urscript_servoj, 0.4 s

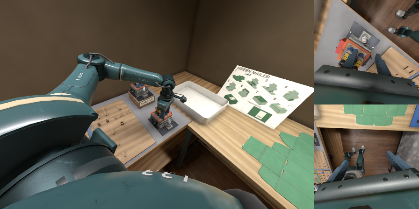R joints -13 131 40 98 -46 102 -147, 368 -311 493, 0 0 -100, 0 -100 0, 110. L joints 92 55 -108 102 -93 74 -35, 454 271 129, 0 0 -100, -99 -12 0, 50. Torso joints 477. Base. Head 38 42. Camera 95 51 581, 58 46 -67, 62 -79 0
servoj([-0.2325, 2.2887, 0.7007, 1.7112, -0.8097, 1.7761, -2.5733]) # right
rq_move(0) # right
servoj([1.6059, 0.9519, -1.8877, 1.7823, -1.6166, 1.2862, -0.6164]) # left
rq_move(138) # left
set_torso([0.477])
set_base([0.000, 0.000, 0.0000])
set_head([0.6638, 0.7340])

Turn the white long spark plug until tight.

servoj([1.6939, 1.2707, -1.8553, 1.9597, -1.6067, 1.4025, -0.3412]) # left
rq_move(4) # left
set_head([0.6615, 0.7334])
